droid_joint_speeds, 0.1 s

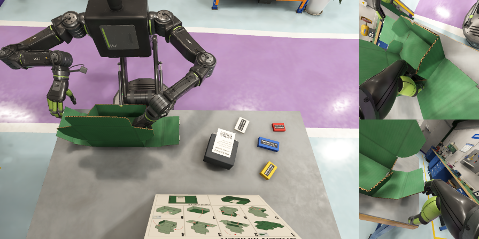R joints 70 62 -63 141 39 -97 81, 433 -234 865, 26 -4 -97, 94 -22 26, 81, tips 15 -1 124, 20 96 125, 4 95 125, -13 96 122, -28 96 106. L joints 86 37 -81 83 101 -66 -63, 557 115 820, 34 8 -94, 15 98 14, 0, tips 15 -37 124, 21 -49 125, 4 -50 124, -12 -48 121, -27 -48 108. Torso joints 250. Base. Camera 922 244 1657, -46 3 -89, 5 100 2

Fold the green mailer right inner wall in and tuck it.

[0.31, -0.67, -0.36, 0.01, -0.38, -0.85, 0.60, 0.16, 0.000, 0.000, 0.000, 0.010, -0.004, -0.004, 0.000, 0.000, 0.000, 0.000, 0.000, 0.000, 0.000, 0.000, 0.000, 0.00, 0.00, 0.00, 0.00, 0.00, 0.00, 0.00, 1.00, 0.000, 0.000, 0.000, 0.000, 0.000, 0.000, 0.000, 0.000, 0.000, 0.000, 0.000, 0.000, 0.000, 0.000, 0.000, 0.002, 0.000, 0.000, 0.00]
